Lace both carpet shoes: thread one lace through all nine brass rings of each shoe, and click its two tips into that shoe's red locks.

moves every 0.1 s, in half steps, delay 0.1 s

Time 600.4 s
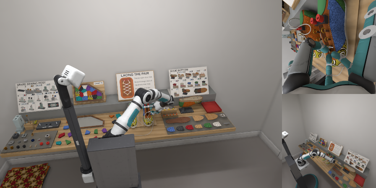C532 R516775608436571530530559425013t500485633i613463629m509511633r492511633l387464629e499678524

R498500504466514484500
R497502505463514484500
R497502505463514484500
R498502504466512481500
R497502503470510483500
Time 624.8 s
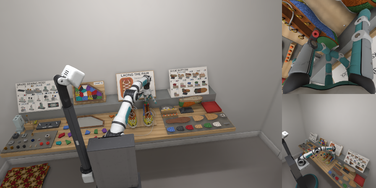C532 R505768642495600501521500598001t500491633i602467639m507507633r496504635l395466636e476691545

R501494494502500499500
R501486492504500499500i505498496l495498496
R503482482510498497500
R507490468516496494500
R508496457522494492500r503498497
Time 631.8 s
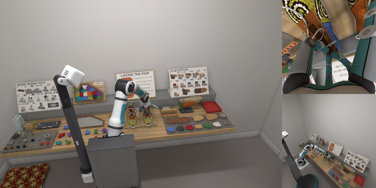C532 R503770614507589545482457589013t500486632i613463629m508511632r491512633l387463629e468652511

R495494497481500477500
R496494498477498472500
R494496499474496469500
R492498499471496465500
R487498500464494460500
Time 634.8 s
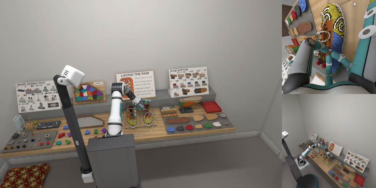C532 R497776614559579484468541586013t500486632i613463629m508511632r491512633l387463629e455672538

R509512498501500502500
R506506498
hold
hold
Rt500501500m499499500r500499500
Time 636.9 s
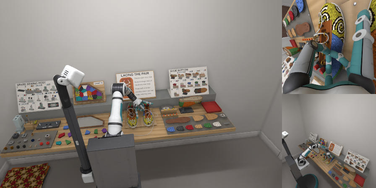C532 R499779614558580485468540586002t500493632i600467640m506506633r494507633l399467640e456673538

R484500493500488500500i498501502
R481496490500486500500
R481492490500488500500
R485480494501494502500i499500500
R490464498504502505500i501500499
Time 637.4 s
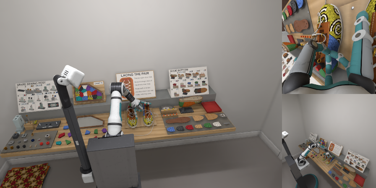C532 R494778612560580490460540582002t500493632i598468641m506506633r493507633l400467640e453670536

R493444501514520514500i500500499
R490426503526538522500i497501501
R489410506537552529500i495501503
R491400508543562530500i494502503
R497392505550572523500t500504497i495502503m496497496r504496496
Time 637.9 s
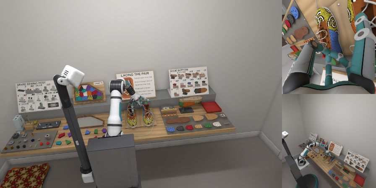C532 R491760614543590494483515597001t500493632i595469642m506506633r493507633l400467640e455661527

R499390506557580518500m496496496
R502388506558582517500t500505497i497501501r505495496
R504388505558584517500
R504388505558584517500
R501390504560582516500t500504496l501501500
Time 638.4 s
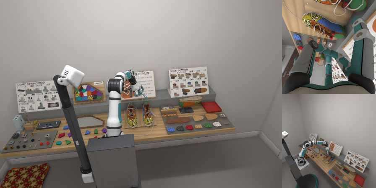C532 R490728617531593520561465571001t500493632i589471645m506506633r494507633l400467640e456647506

R501396504557578512500
R501404504556572511500
R501412504556568511500t500504497l505502503
R501416504556566511500l507502504
R501420504553560511500
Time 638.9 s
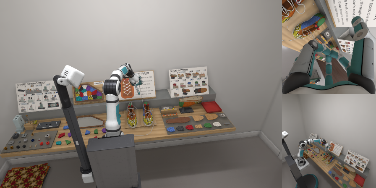C532 R491702619542580542589455495001t500493632i589471645m506506633r494507633l405469642e453642492

R500430503549554509500
R501442502542544510500l503501501
R500458500532530507500
R502472499521518503500
R503488497510508502500
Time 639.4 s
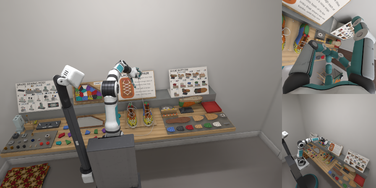C532 R491688620554568551582471451001t500493632i589471645m506506633r494507633l410471645e451641487

Rt500503498m496497496r504496496l501500501
Rm496498497r504497497
Ri501500500l500501500
Rt500503498l499500499
hold
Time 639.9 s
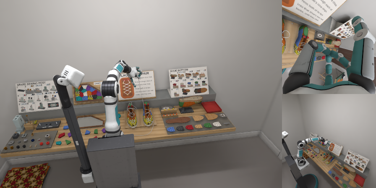C532 R491688620554567551582472450001t500493632i590471645m506506633r494507633l411471645e451641487

hold
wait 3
R500510500501504507500
R500526503500508518500
R501546507499512530500
R502560512496516539500
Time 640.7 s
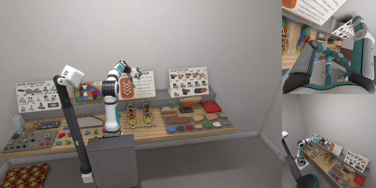C532 R491692621549572549582479447001t500493632i590471645m506506633r494507633l409471644e452642490

R500578516492524550500
R500594518489530559500
R502602522487534560500m496497496r504496496l501500501
R505604525486532558500t500504497i499500500m495496496r504495496
R512606527489514553500
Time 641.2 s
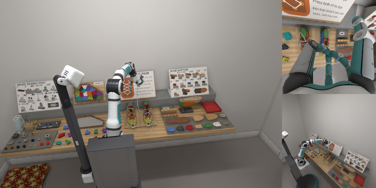C532 R490714625523591534571509430001t500493632i590471645m506506633r494507633l409471644e457647504

R519606529497494547500
R524600529509472536500l501500500
R528592531521456529500
R531584531532450523500
R533580530538450518500
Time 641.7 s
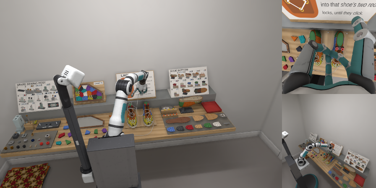C532 R494744635479591535571539442001t500493632i589471645m506506633r493507633l411471645e473661522

R531578529537454513500
R531574529528466508500
R529568525518478503500
R527558517510490502500m496497496r505496496
R526546507t500503498m497498497r504497497
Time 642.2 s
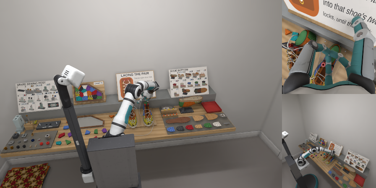C532 R502764643458579546580556478001t500493632i589471645m506506633r493507633l411471645e484676532

R524536498l499500500
R521528493502500499500i501500500
R518518493
R513510494t500502499m498498498r503498498
R506502495t500501500i499500500m499500500r501499500
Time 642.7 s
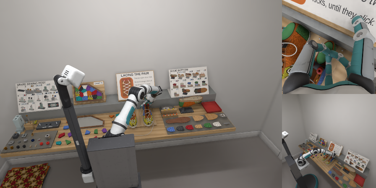C532 R507772643458578546580556478001t500493632i590471645m506506633r493507633l410471645e488681534

Rt500499500m500501500r500500499
Rm501501500r499500500
Rt500499499r499501499
R499498498t500499499m501501499
Rt500496500m502503500r498503499
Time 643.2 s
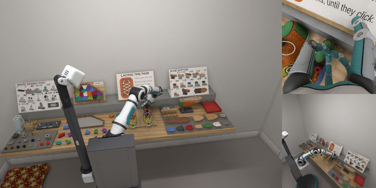C532 R508773643458578546580556478004t500491632i589471645m507507634r492508634l410471645e488681534

Rt500495500i510497495m502504499r498504499l491497495
Ri513496493m501504500r499503500l487496492
Ri516495490r500501500l486495491
R500494497i514495490l488496491
R504486492t500499501r501500500l489497492
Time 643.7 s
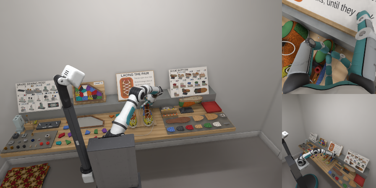C532 R508773643458578546580556478013t500486632i601467638m509511633r491512633l399467638e488681534

R507482489i507498494l492498494
R505488491
R501496494
hold
Rl499499498
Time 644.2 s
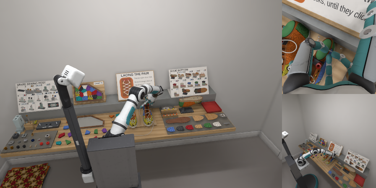C532 R510770642458578546580556478013t500485633i612464629m509512633r491512632l389464631e488680532

hold
Rl497499497
R497496497l498499498
hold
Rl497499497
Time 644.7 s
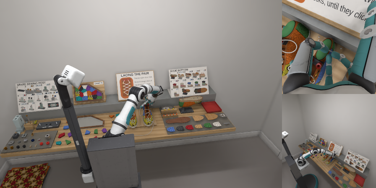C532 R509770642458578546580556478013t500485633i612464629m509512633r491512632l390464631e488679532

hold
hold
R500484497
R501472494497504500500
R499474496489512499500
R497486497480520498500
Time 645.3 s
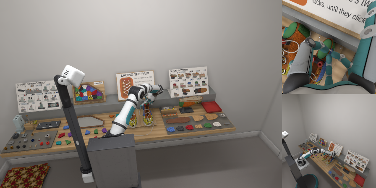C532 R510766641460580545579555473013t500485633i613464629m509512633r491512632l389464631e487677531

R496494501473530496500
R494496499466540494500
R492496499461544491500
R492496499463546489500
R493498501470540489500
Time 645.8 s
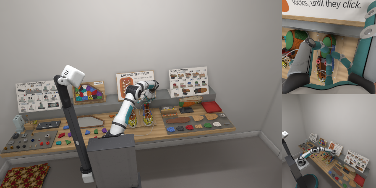C532 R509766641478593529565536433013t500485633i613464629m509512633r491512632l389464631e481677534

R494498499477530491500
R493500498484522493500
R493500495486520493500
R489500496484526490500
R485502497479534487500
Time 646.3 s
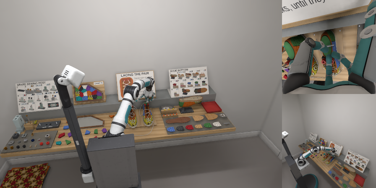C532 R507767641491598516547519414013t500485633i613464629m509512633r491512632l389464631e477680538

R480506498476540481500
R478508495477542478500
R478508495481538480500
R483506496486530483500
R491510495491518489500
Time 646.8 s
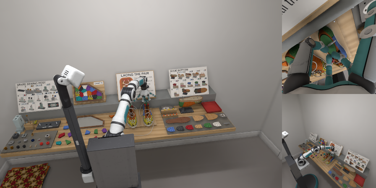C532 R503769640509600499519497402013t500485633i613464629m509512633r491512632l389464631e472685543

R495512497495508494500
R499510498
hold
R500498497
hold
hold
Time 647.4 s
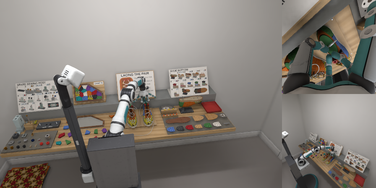C532 R502771639513599495513493401013t500485633i613464629m509512633r491512632l389464631e470689546

hold
R500488497501502502500
R502480499503502503500
R503478500504504507500
R503484500506504511500
R504488502507506512500
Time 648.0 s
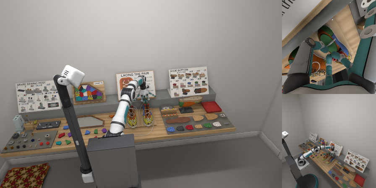C532 R503768640508600497510496401013t500485633i613464629m509512633r491512632l389464631e471688545

R504488502507506512500
R501490502507506512500
R503494500506504511500
R503506500504504507500
R502520499502502506500
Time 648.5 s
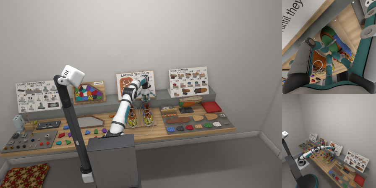C532 R503767641498600503506503400013t500485633i613464629m509512633r491512632l389464631e474687543

R499526498
R497522497
R499512498
R500502497
hold
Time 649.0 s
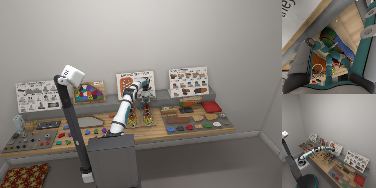C532 R503772641497600503505503400013t500485633i613464629m509512633r491512632l389464631e475688544

hold
hold
R502506499500502500500
R504514499
R504518499
R503514497
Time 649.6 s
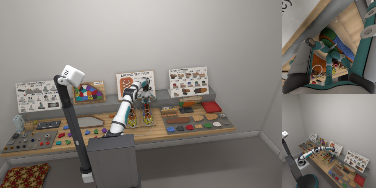C532 R504773641497600503505503400013t500485633i613464629m509512633r491512632l389464631e475689544

R500508497
hold
Rt500502500m499499501r501499501l498500498
Rt500505500m497497501r503497501
Rt500505500r503497501
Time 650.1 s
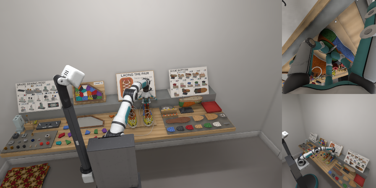C532 R504775641497600503505503400011t500486633i613464629m508510632r492511632l389464631e475690545

Rt500505500m497497501r503497501l498499498
Rt500505499m497496500r503496500
Rt500500499m499500500r504496500
Rt500500499r504495501
Rr505495501
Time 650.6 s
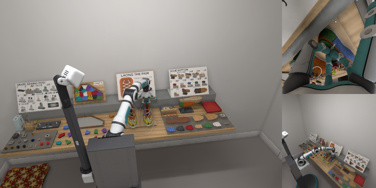C532 R504775641497600503505503400003t500490633i613464629m508507633r495506633l389464631e475690545

Rr505495501
Rr504496500
Rt500502499m497500499r502500500
Rt500504497i498500502m496498498r502500498l500500499
Rt500506496i494502505m496496497r503498497l504501503
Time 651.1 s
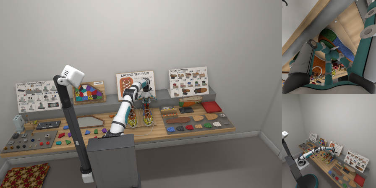C532 R504775641497600503505503400001t500489634i613464629m508508633r496502634l389464631e475690545

R500496497l506502505
R500486497t500505496i494502505m496497497l506502505
R500478497i494502505r503498498
R499472496t500503498i494502505m497498498r503499499
R499472496i494502504l498499498
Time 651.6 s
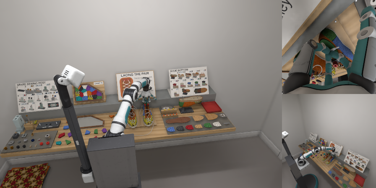C532 R504771641497600503505503400001t500490633i603467637m507508633r496503634l398467639e475689544

R500476497i497501502l497499497
R500486500l496499497
R499494498
Ri501499499
R500496497
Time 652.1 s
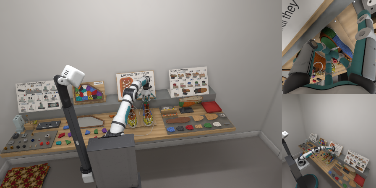C532 R504768641497600503505503400001t500490634i600468639m507508634r496503634l396466637e475688544

hold
Rl499500499
hold
R499494496501498502500
R498484488500496503500
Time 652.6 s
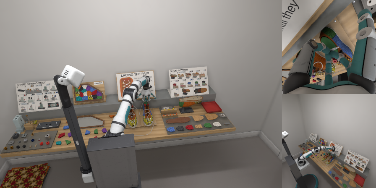C532 R504768641496600503505503400001t500490634i601467638m507508634r496503634l396467637e475688543

R500482474501490507500
R499490454501480514500
R498494444503476519500
R498496444503476519500
R499498454501478514500t500504497r503498498
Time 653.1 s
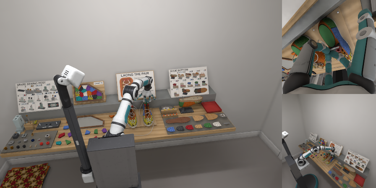C532 R503766630484599503521507403001t500490634i601467638m507508634r496503634l397467638e477678537

R499498464502484512500i498501501m497497497l498499498
R498498463503484513500i497501502m496497497r504498498l499499499
R499498452504478515500i496502503
R499498446506476516500i498501501m497497497r503498498
R499498452506478516500
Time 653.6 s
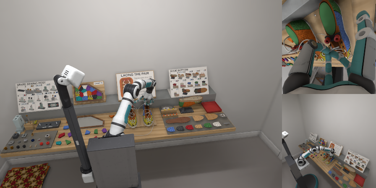C532 R503766619471596502538514409001t500490634i597468641m507508634r496502634l398467639e480672530

R499504467503484513500t500505496i499500501r504498497
R500514487502490509500i498501502m496497496r504497497l499500499
R501522504501494504500i496501502m496497497r504498498
R502522512t500503498i499500500m497498498r503499499
R500514510t500503497i503499498l495499496
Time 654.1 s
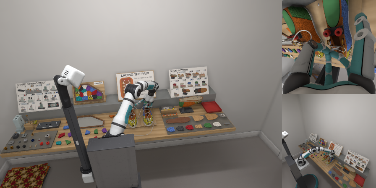C532 R503770617464593501545519413001t500490634i594469642m507508634r496502635l401468641e482674531

Ri505498497l494498495
Ri505499497l493498495
Ri503499498
R499498498i502499499
hold
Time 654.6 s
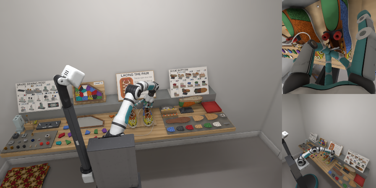C532 R503771617464593501545519413001t500490634i600468639m507508634r496502635l396466637e482674532

Ri501500499
hold
hold
hold
R502498499503496503500
